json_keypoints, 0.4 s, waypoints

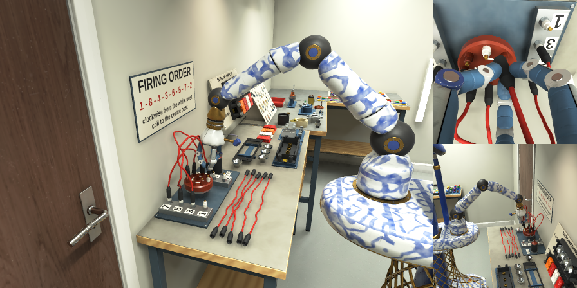R 628 22 162, 15 8 -98, 46 88 14, 11, tips 0 -13 145, 12 7 145, -11 6 146. Base. Camera 271 894 623, 32 -87 -37, -94 -34 -3
{"arm": {"points": [609.1, 12.7, 280.3, 620.6, 9.0, 159.9, 634.6, 35.9, 164.3], "thumb": [0.0, -12.7, 145.1], "index": [12.4, 7.1, 145.3], "middle": [-11.3, 6.4, 145.6]}, "base": [0.0, 0.0, 0.000]}

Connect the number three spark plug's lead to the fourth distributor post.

{"arm": {"points": [667.9, 23.6, 274.9, 677.0, 13.8, 153.3, 698.2, 54.8, 160.6], "thumb": [0.0, 14.0, 127.2], "index": [-21.4, -11.9, 115.5], "middle": [22.6, -12.5, 115.7]}}
